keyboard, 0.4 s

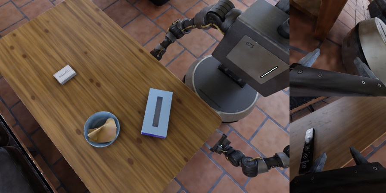R -116 1137 563, -75 61 -24, -31 0 95, 75. L 475 1131 113, -42 60 68, 62 -35 70, 110. Camera 1308, 2 94 33, 100 -2 0

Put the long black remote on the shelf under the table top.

R> d2 r1 w12
